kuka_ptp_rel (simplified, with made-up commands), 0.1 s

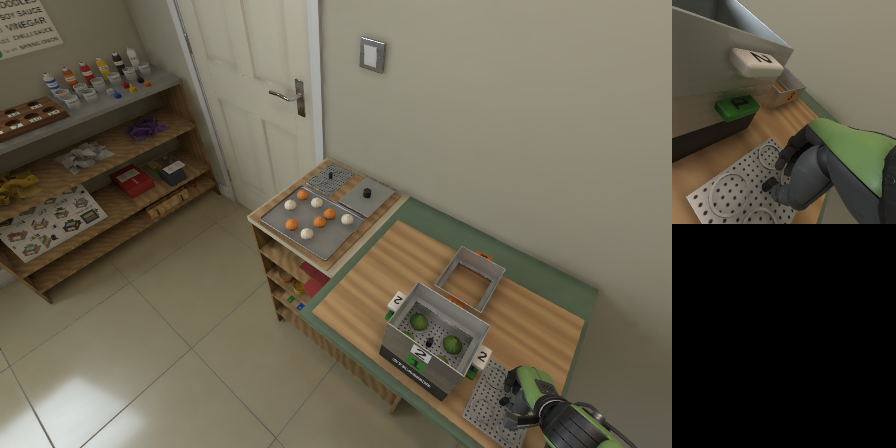R joints -40 45 107 -38 64, 278 -403 62, 0 0 -100, 90 -44 0, 18, tips 15 30 124, 23 63 125, 6 63 125, -10 40 66. Torso joints 868. Base. Camera 128 -10 822, 67 -8 -74, -11 -99 0

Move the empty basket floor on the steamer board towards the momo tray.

PTP_REL {A1 1.10, A2 -1.65, A3 -1.83, A4 1.01, A5 -1.80}
GRIP(18.1)
